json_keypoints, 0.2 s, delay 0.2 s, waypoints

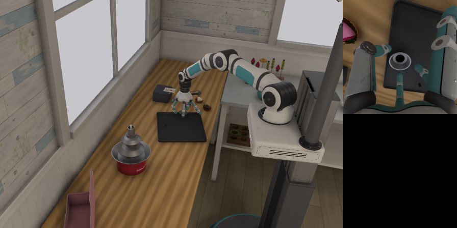R 502 -529 825, 0 -1 -100, 51 86 -1, 77, tips 0 -45 147, 110 -36 132, 28 38 147, -28 38 147, -112 -36 129. Base. Camera 398 1378 2004, 8 -84 -53, -99 -12 5
{"arm": {"points": [502.7, -528.4, 944.6, 477.9, -570.7, 824.9, 527.0, -487.3, 824.3], "thumb": [0.0, -44.8, 147.0], "index": [109.7, -35.6, 132.1], "middle": [27.9, 38.0, 146.8], "ring": [-27.9, 38.0, 146.8], "little": [-112.4, -36.3, 129.3]}, "base": [0.0, 0.0, 0.000]}

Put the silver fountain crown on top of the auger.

{"arm": {"points": [501.2, -528.6, 934.4, 481.4, -564.3, 814.4, 522.2, -493.6, 814.5], "thumb": [0.0, -35.3, 147.0], "index": [112.3, -36.6, 128.9], "middle": [23.3, 31.8, 146.8], "ring": [-23.3, 31.8, 146.8], "little": [-112.5, -36.2, 129.2]}, "base": [0.0, 0.6, 0.000]}
